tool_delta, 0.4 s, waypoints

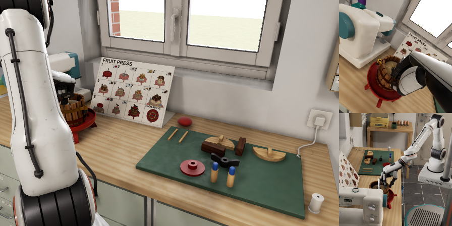R -445 425 951, -8 99 14, 28 -11 95, 6, tips 22 51 176, 34 77 178, 8 80 177, -14 61 80, -31 60 72. Base. Camera 582, 1 42 91, 100 -3 0

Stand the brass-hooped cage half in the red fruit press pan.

R501500497500500500505t500497500i500503500m501503500r499500499l501500500 B500500500
